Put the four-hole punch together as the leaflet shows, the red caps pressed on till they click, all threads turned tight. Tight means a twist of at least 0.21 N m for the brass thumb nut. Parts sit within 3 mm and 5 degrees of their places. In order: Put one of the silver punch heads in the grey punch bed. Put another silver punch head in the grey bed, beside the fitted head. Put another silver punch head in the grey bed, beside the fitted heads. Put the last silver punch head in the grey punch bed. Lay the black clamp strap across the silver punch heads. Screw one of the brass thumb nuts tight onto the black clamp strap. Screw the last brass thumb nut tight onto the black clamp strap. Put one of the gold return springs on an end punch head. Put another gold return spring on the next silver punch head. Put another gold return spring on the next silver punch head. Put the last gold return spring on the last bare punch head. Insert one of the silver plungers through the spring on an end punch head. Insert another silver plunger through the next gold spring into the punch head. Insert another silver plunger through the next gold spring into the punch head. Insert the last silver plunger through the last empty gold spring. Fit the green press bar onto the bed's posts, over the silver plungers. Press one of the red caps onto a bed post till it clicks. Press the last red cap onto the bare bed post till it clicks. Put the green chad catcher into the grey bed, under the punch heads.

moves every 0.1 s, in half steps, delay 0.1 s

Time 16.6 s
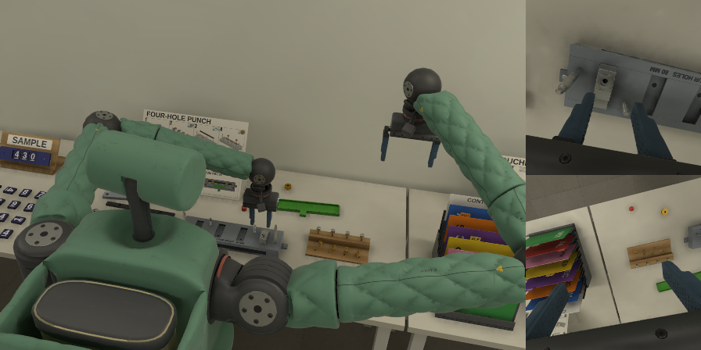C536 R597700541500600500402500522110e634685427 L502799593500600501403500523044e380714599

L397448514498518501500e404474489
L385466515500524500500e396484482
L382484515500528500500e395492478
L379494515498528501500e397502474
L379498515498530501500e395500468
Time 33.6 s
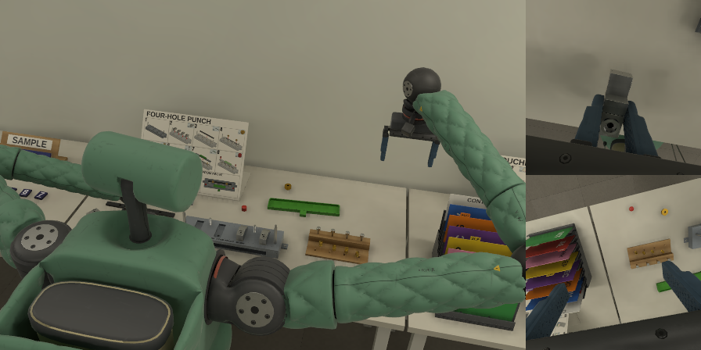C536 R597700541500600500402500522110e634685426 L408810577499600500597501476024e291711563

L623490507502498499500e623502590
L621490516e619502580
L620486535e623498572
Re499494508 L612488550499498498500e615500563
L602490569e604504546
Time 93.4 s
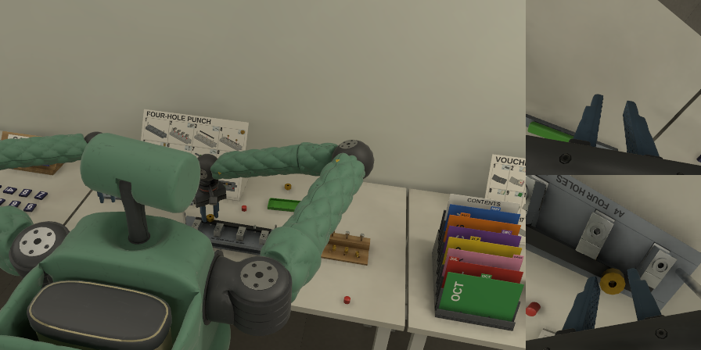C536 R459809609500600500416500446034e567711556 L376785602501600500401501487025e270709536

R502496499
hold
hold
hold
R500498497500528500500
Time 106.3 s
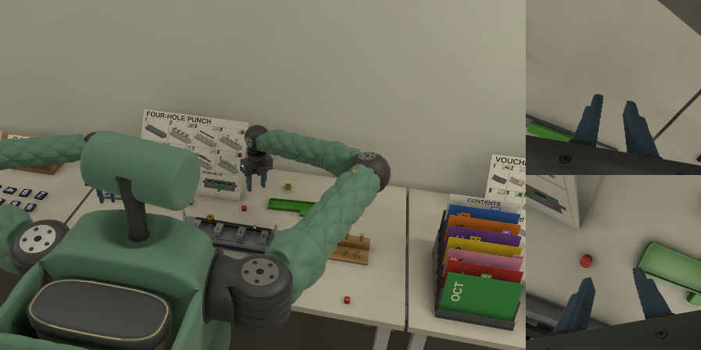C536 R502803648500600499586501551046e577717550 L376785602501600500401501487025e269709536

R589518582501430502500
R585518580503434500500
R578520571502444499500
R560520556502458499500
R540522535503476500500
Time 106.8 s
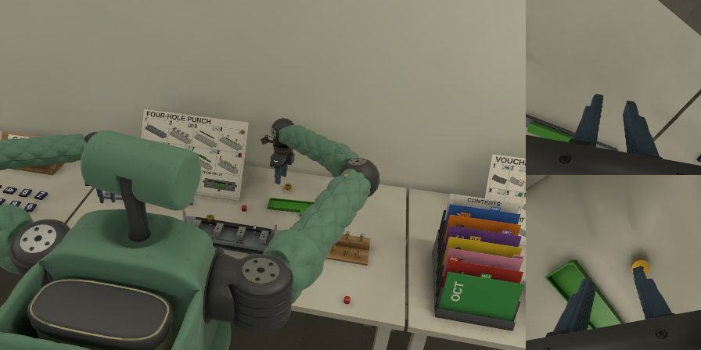C536 R525809669499600499541502591046e571724554 L376785602500600500401501487025e269709536

R520522515503490500500
R508512504502498499500
hold
hold
hold
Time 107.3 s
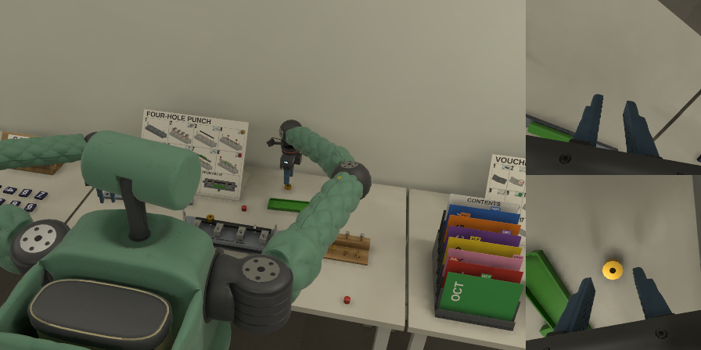C536 R531814675500600499530501595046e567728556 L376785602501600500401501487025e269709536

hold
R500498497
hold
hold
R499496496
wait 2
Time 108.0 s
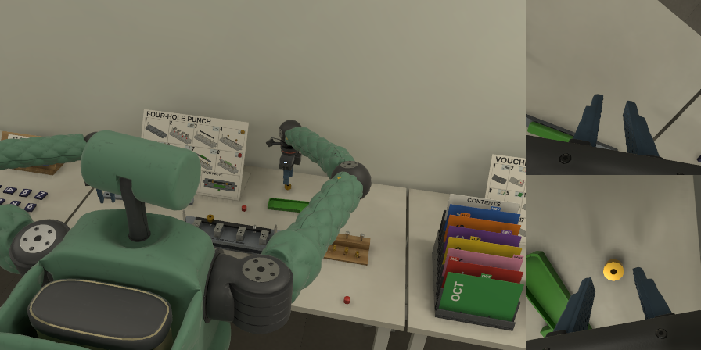C536 R530814675500600499530501595046e567728556 L376785602501600500401501487025e269709536

hold
R503512497500494500500
R505528496502488499500
R503540495502490499500
R502538496
R500522497
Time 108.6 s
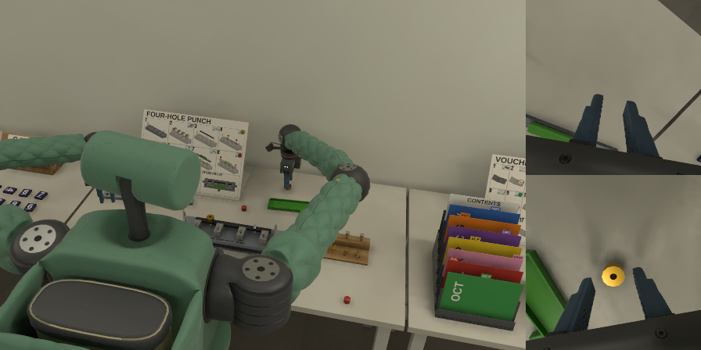C536 R531819674500600500525500597046e566731556 L376785602501600500401501487025e269709536

R502506499
hold
R502496496
R502496496501500502460
R500496497501500502460
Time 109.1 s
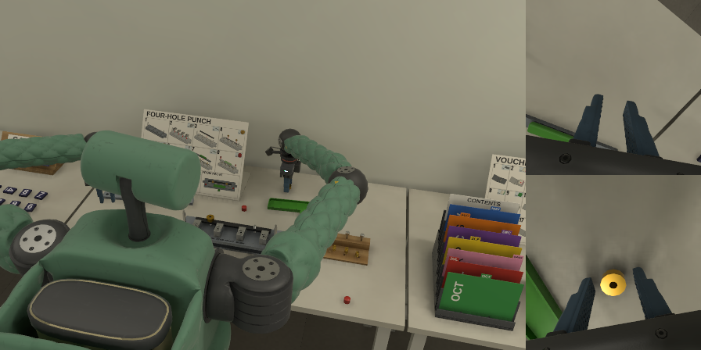C536 R531823674500600500525500597046e565733556 L376785602501600500401501487025e269709536

R500498497500500500460
R500496497500500500471
hold
hold
hold
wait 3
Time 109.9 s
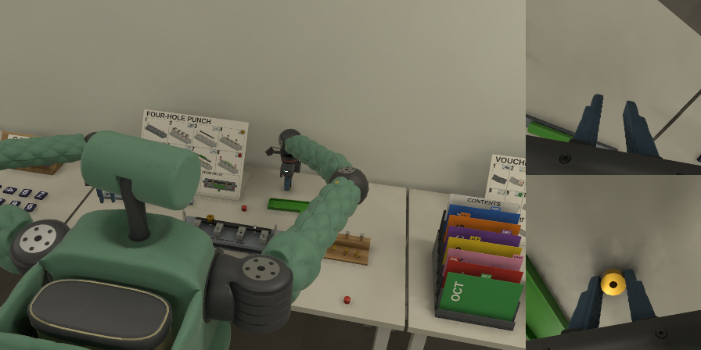C536 R531823674500600500525500597027e566733556 L376785602501600500401501487025e269709536

R503496497
hold
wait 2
R496480485500498500500
R490466469500492500500
R480458441500474500500
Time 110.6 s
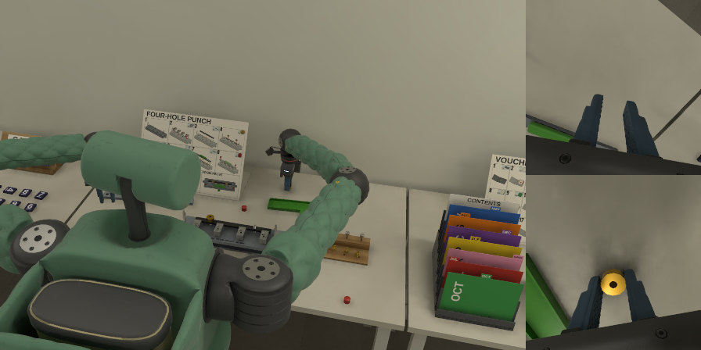C536 R530822673500600500524500597027e567732555 L376785602501600500401501487025e269709536

R468460415500454500500e549474475
R460462396498438501500e554472468
R455464384498426501500e553474466
R453468385498422501500
R453470385497418500500
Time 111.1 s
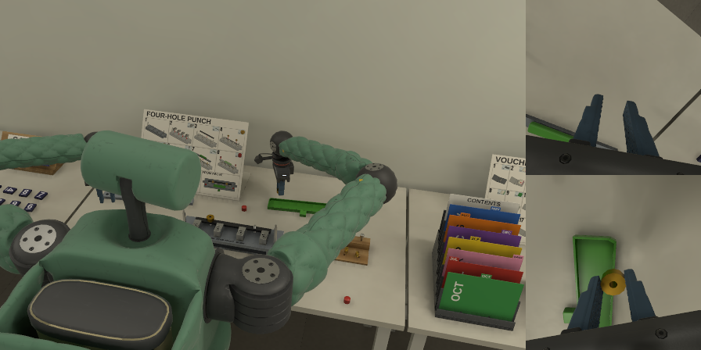C536 R521812651500600501479499598027e584722545 L376785602501600500401501487025e269709536

R454470382496416501500
R455470384497418503500
R454472382498422501500
R452474381497424500500e520484483
R457482390497436500500e514486488
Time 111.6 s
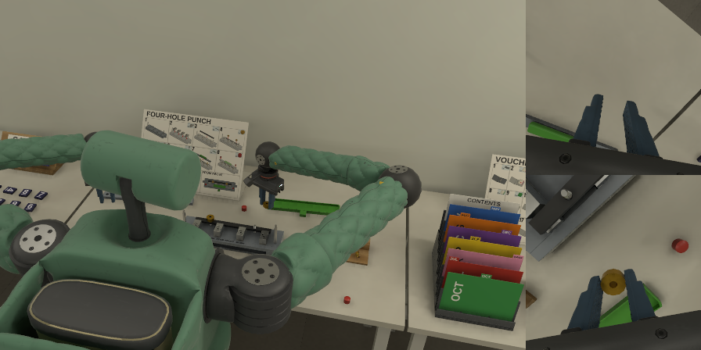C536 R508805621499600501418499557027e596717535 L376785602501600500401501487025e269709536

R463490406497450500500
R477502438498470501500
R489514465498486501500
R497512487
hold
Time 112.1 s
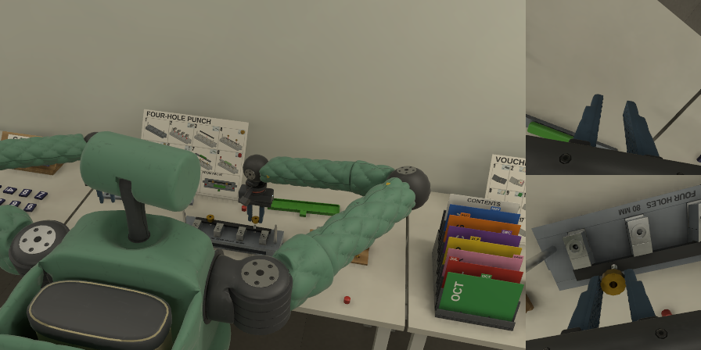C536 R499804600499600499402500522027e600716531 L376785602501600500401501487025e269709536

hold
hold
hold
R502498499502500499500
R500500500
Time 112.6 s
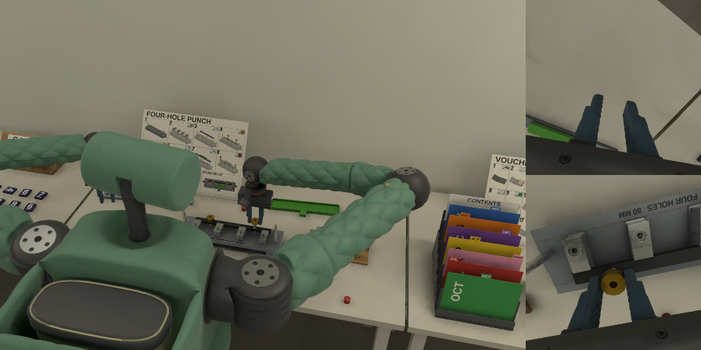C536 R499805600499600499402500522027e600716531 L376785602501600500401501487025e269709536

R500504497
R500506497
R502506499
R502506499
R502508496
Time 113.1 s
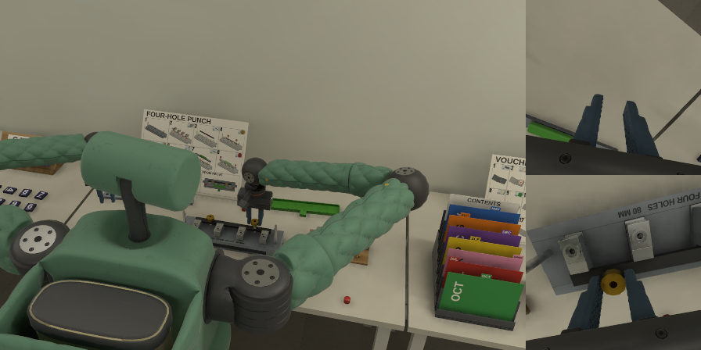C536 R499806601500600500402500522027e599717532 L376785602501600500401501487025e269709536

R502506496
hold
R502500499
hold
hold
R503496497500546500500
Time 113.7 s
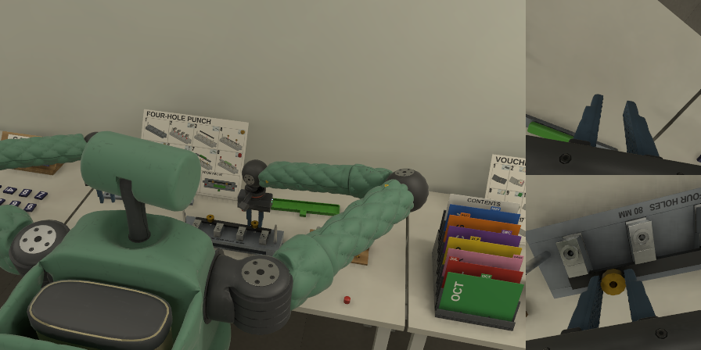C536 R499808600500600500402500522027e599718532 L376785602501600500401501487025e269709536

R503496497500592500500e494512505
R503496497500610500500
R503496497500612500500
R503496497500610500500e492514506
R503496497500610500500
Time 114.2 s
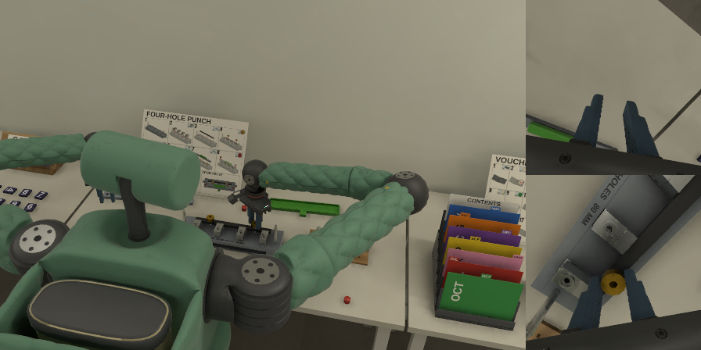C536 R499808600500600500443500582027e600720531 L376785602501600500401501487025e269709536

R502496496502612499500
R502496496500612500500e494512505
R502496496500610500500
R502496496500612500500
R502496496500610500500e495514504
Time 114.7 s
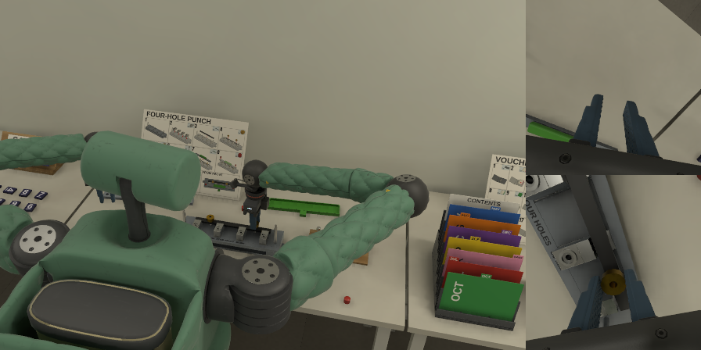C536 R499808600500600500542500591027e600722531 L376785602501600500401501487025e269709536

R502496496500608500500
R502496496500610500500
R502496496500610500500
R502496496500610500500e494512505
R502496496500608500500
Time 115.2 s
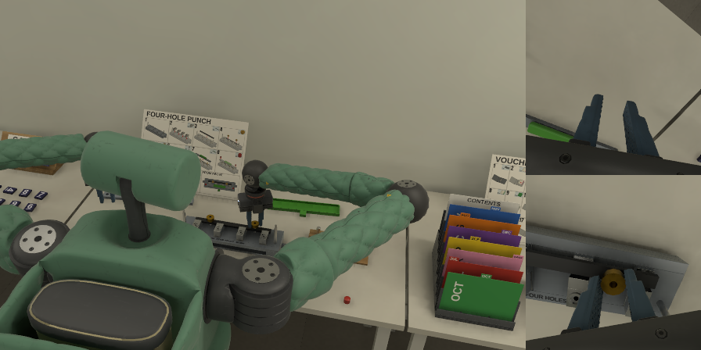C536 R499808601500600500599500511027e601726530 L376785602501600500401501487025e269709536

R502496496500612500500
R502496496500610500500
R502496496500610500500e494514505
R502496496500608500500
R500496497500610500500
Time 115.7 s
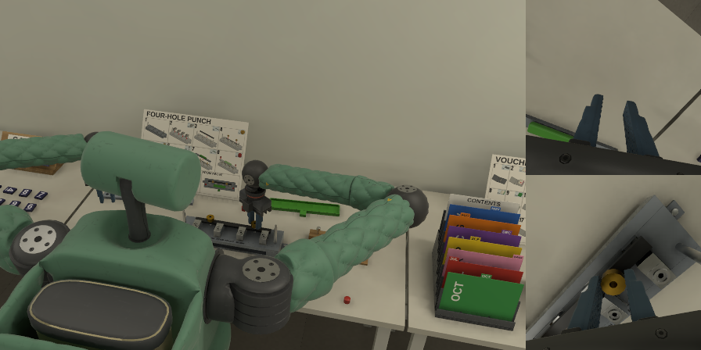C536 R499808600500600500560500420027e601729529 L376785602501600500401501487025e269709536

R500496497500612500500e493520504
R502496496500606500500
R502496496500570500500
R502496496500528500500
hold
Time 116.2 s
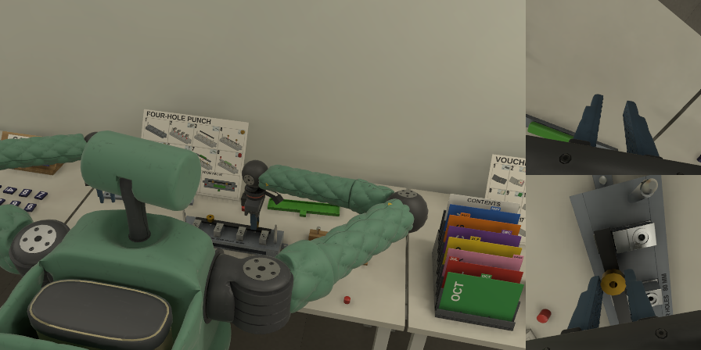C536 R499808600500600500475500403027e601733528 L376785602501600500401501487025e269709536

hold
R500496497500500500510
R500496497500500500507
hold
hold
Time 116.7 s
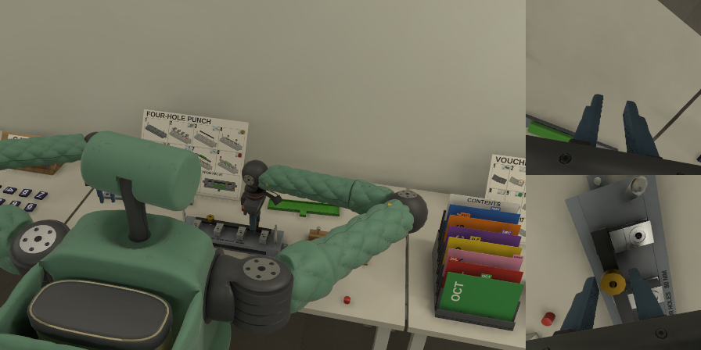C536 R499808600500600500472500404036e601733528 L376785602501600500401501487025e269709536

R502498499500478500500
R503498497500436500500e494492508
R503496497500404500500
R502496499500392500500
R500496497500392500500e491490511
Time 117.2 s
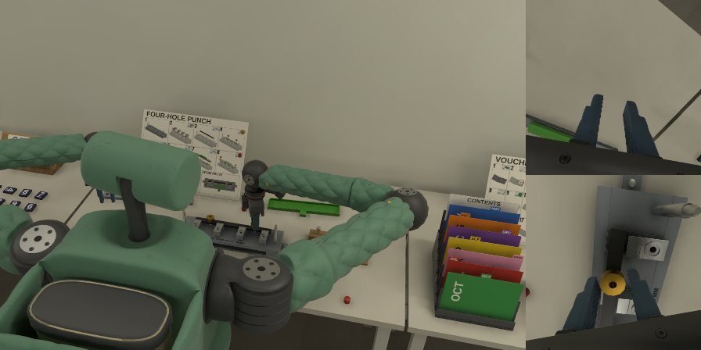C536 R499808600500600500522500402034e601731529 L376785602501600500401501487025e269709536

R500498497500392500500
R502498499500392500500e491490511
R502498499500392500500
R502496499500392500500e491490511
R502498496498394501500
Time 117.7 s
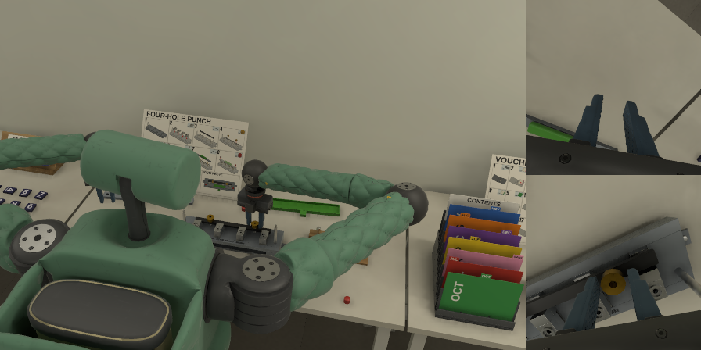C536 R499808600501600500594499467034e601728530 L376785602501600500401501487025e269708536

R500496497498392501500e492492509
R500496497501394502500
R502496499501390502500e492490509
R503498497500392500500
R502496499500394500500
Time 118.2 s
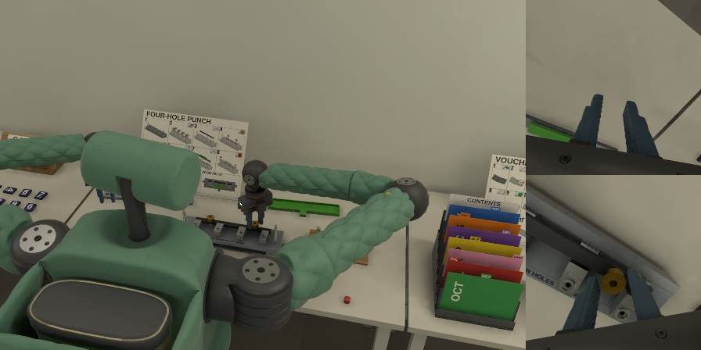C536 R499808600500600500578500562034e600724530 L376785602501600500401501487025e269709536

R500496497500392500500e494490508
R500498497500392500500
R500498497500392500500
R502498499500394500500
R503496497500392500500e494490508
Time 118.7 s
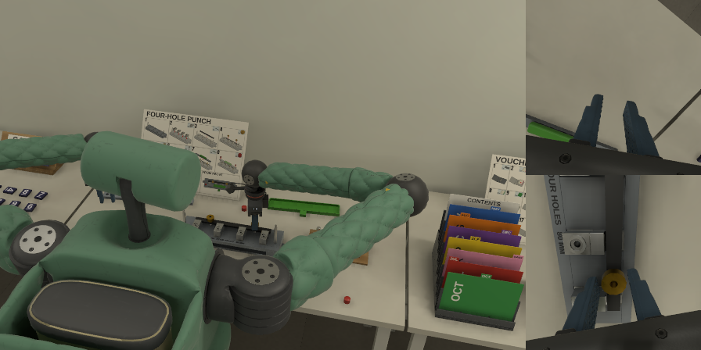C536 R499808600500600500489500599034e600721531 L376785602501600500401501487025e269709536

R502498496498394501500 Le507500512
R500496497500394500500
R500494500500394500500
R502504496500394500500
R502498499500392500500
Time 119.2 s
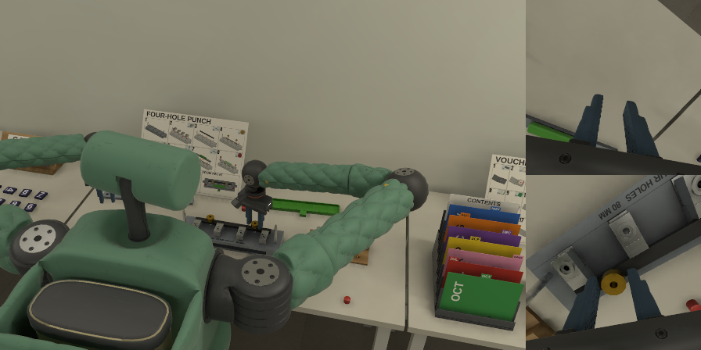C536 R499808600500600500410500544034e599717532 L376785602501600500401501487025e269709536

R503496497500394500500
R502496499500392500500
R502496499500402500500e492494509
R500498497500440500500
R500496497500480500466
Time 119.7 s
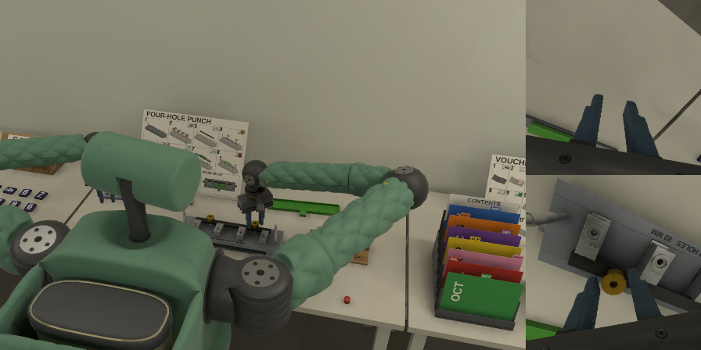C536 R499808600500600500411500454034e599716532 L376785602501600500401501487025e269709536

hold
R503498497
hold
R502498496500510500500
R502498496500550500500
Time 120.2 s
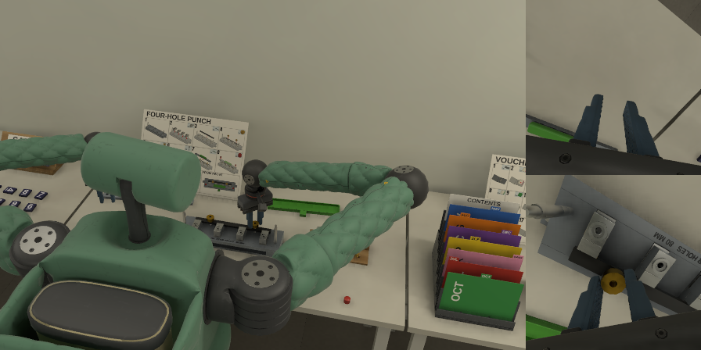C536 R499808600500600500412500452027e599715532 L376785602501600500401501487025e269710536

R502498496500588500500
R502498496500606500500e492516506
R502498496500608500500
R502498496500610500500e492514506
R502498496500610500500
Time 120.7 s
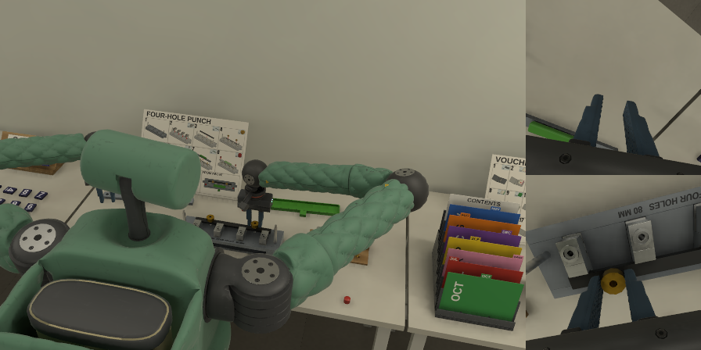C536 R499808600500600500406500533027e599717532 L376785602501600500401501487025e269709536

R502498496500608500500e492514506
R502498496500610500500
R502498496500612500500
R502498496500610500500e492516506
R502498496500608500500
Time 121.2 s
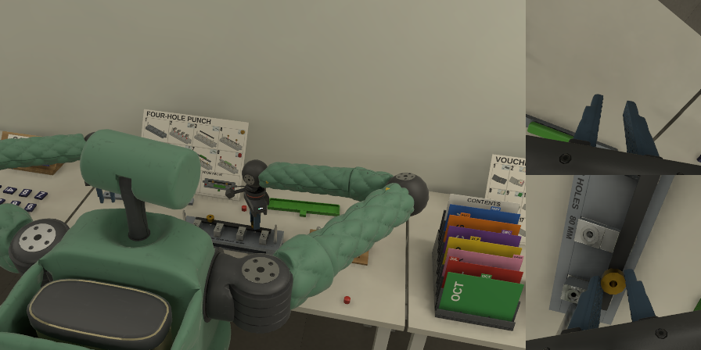C536 R499808600500600500478500598027e600720531 L376785602501600500401501487025e269708536

R502498496500608500500e492514506
R502498496500608500500
R502498496500608500500
R502498496500608500500e492514506
R502498496500610500500
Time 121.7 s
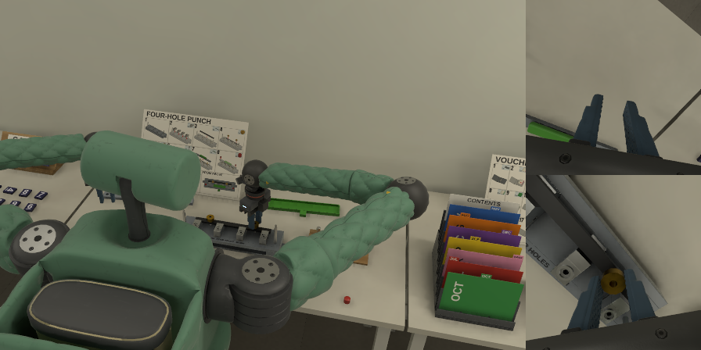C536 R499808600500600500571500571027e600723530 L376785602501600500401501487025e269709536

R502498496500608500500
R502498496500612500500
R502498496500610500500e494512505
R502498496500610500500
R502498496500608500500
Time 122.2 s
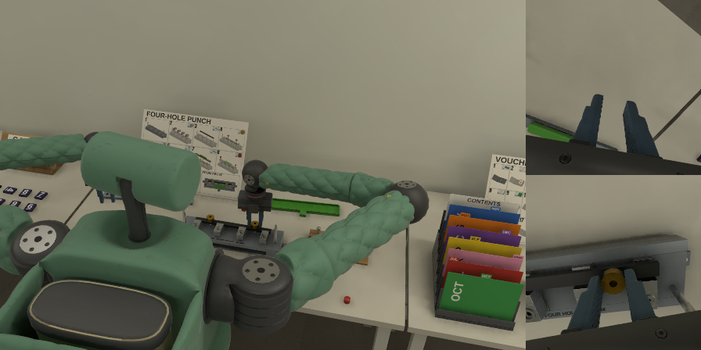C536 R499808600500600500598500478027e601726530 L376785602501600500401501487025e269709536

R502498496500610500500
R503498497500610500500e491520505
R503498497500610500500
R502498496500610500500e494514505
R502498496500610500500
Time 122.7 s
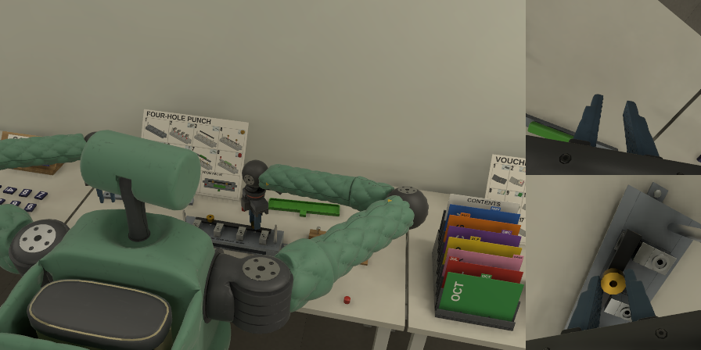C536 R499808600500600500534500406027e601730529 L376785602501600500401501487025e269709536

R502498496500608500500
R502498496500574500500
R503498497500532500500
hold
hold
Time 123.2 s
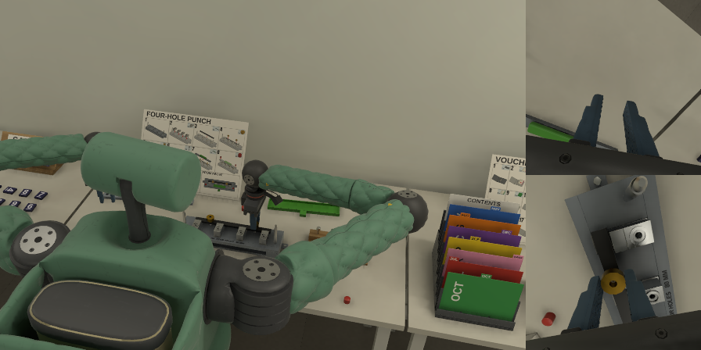C536 R499808600500600500471500404027e601733528 L376785602501600500401501487025e269710536

R502498496500500500510
R502498496500500500507
hold
R502498499
R502498499500498500500
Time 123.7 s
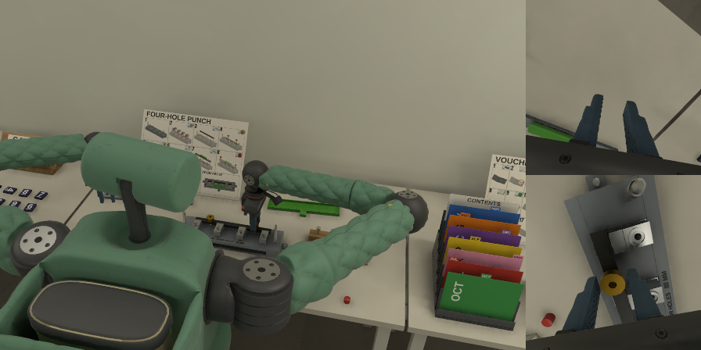C536 R499808600500600500471500404034e601733528 L376785602501600500401501487025e269710536

R502498499500464500500
R502496499500422500500e492490509
R500496497500398500500
R500496497500392500500
R500498497500392500500e491490511
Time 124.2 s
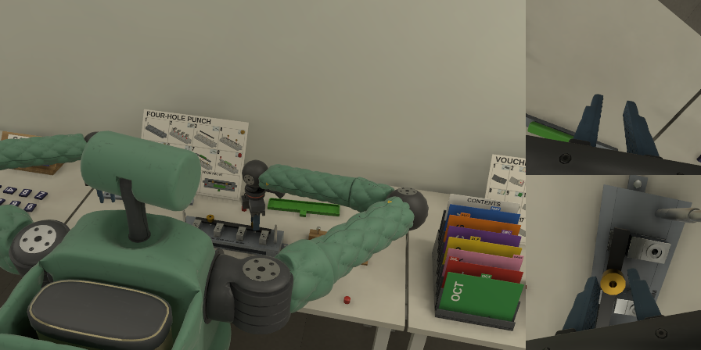C536 R499808600500600500528500404034e601731529 L376785602501600500401501487025e269709536

R502498499500390500500
R502498499500390500500e493484511
R502498499500392500500
R502494499500392500500
R500494497500390500500
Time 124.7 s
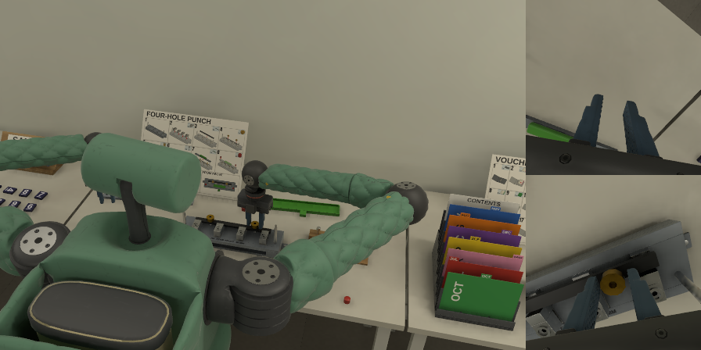C536 R499809600501600500596499473034e600727530 L376785602501600500401501487025e269710536

R502498496500392500500e495488507
R502498499498394501500
R502498499498392501500
R500498497501392502500e492496506
R500496497501394502500
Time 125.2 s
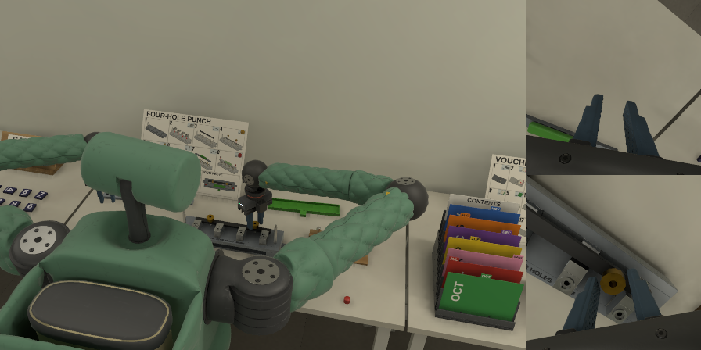C536 R499809600500600500574500567034e600724531 L376785602501600500401501487025e269710536

R500496497500394500500
R502502496500392500500e489494512
R502496499500394500500
R502496499500392500500
R502496499500392500500
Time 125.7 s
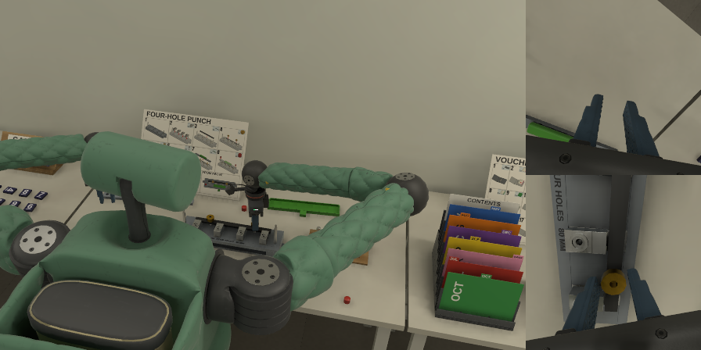C536 R499808600500600500483500599034e600720531 L376785602501600500401501487025e269709536

R503498497500392500500e491494508
R502496496500392500500 Le507500512
R500498497500390500500e492490509
R500502497498390501500
R501490502500392500500
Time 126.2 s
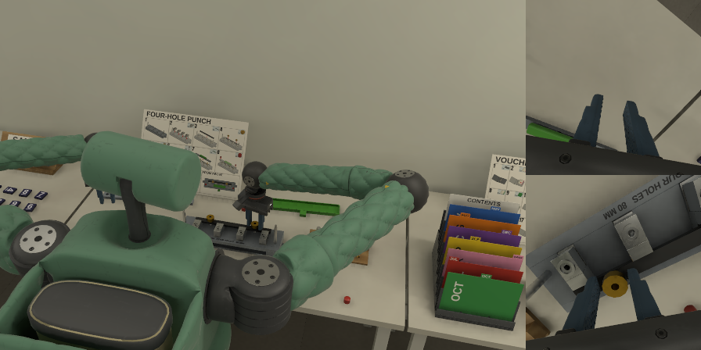C536 R499809600500600500407500537034e599718532 L376785602500600500401500487025e269710536

R503498497500396500500
R502498496500392500500e491494511
R502498496500416500500 Le507498512
R502496499500460500500
R502498499500490500466
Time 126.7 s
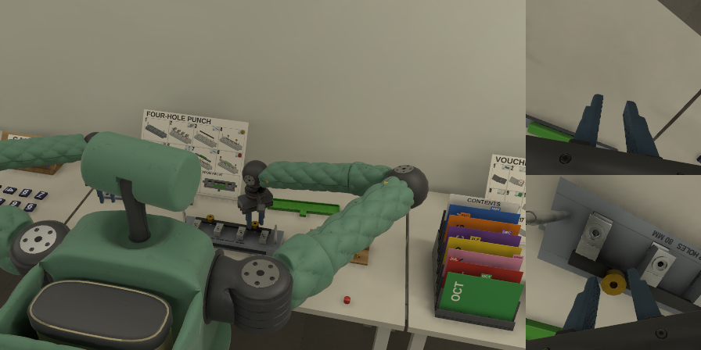C536 R499808600500600500411500454034e599715532 L376785602501600500401501487025e269710536

R500500497
hold
hold
hold
hold
R502496499500526500500
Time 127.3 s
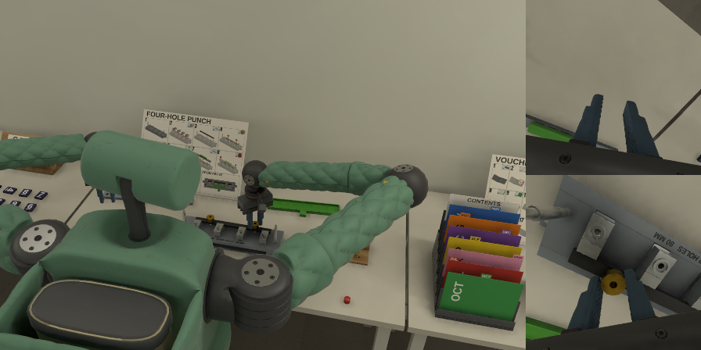C536 R499809600500600500412500452027e599715532 L376785602501600500401501487025e269709536

R502496499500568500500
R502496499500598500500
R502496499500606500500
R502496499500608500500
R502496499502610499500e494514505
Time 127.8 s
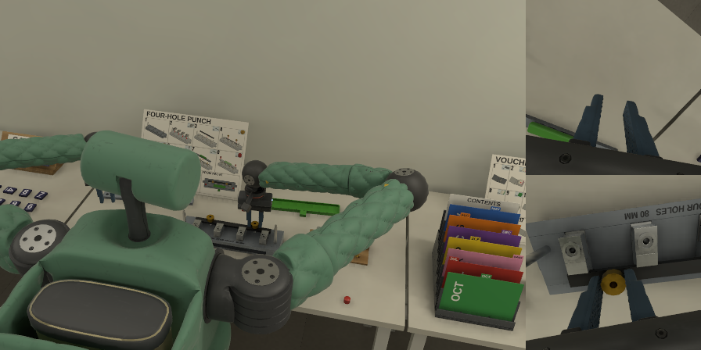C536 R499809600500600500403500523027e599717532 L376785602501600500401501487025e269709536

R503496497502606499500
R503496497500608500500e492512506
R503496497500608500500
R503496497500608500500
R503496497500608500500e492512506
